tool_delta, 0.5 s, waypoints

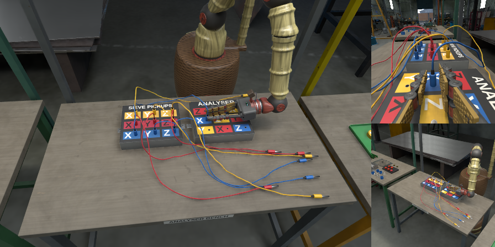R 132 729 697, -98 18 -10, -11 0 99, 24. Base. Camera 809, 2 75 66, 100 -3 0

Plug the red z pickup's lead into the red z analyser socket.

R527480401498451501500 B500500500
